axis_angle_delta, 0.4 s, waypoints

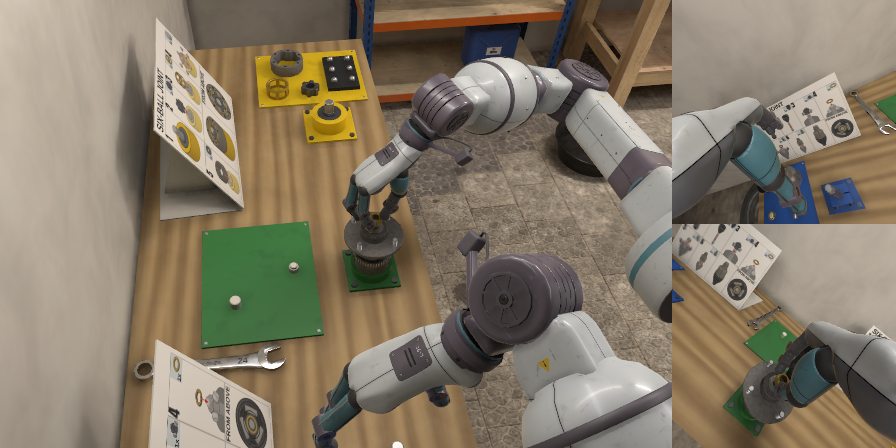R 539 -520 977, 3 1 -100, 100 4 3, 15, tips 21 39 153, 34 73 154, 9 75 155. L 706 -56 1178, 0 0 -100, -100 0 0, 119, tips 21 14 152, 30 -130 154, 6 -130 154. Base. Camera 857 223 1876, -20 -62 -76, -96 30 1

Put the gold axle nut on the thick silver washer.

right position: 0.0 0.0 -1.0; rotation: 0.75 -0.63 -0.21 0.1; gripper: 0.0; thumb: 0.0 2.5 -0.8; index: -0.2 -1.0 -0.4; middle: -0.1 -1.4 -0.6
left position: 0.0 0.0 0.0
base: 0.0 0.0 0.0
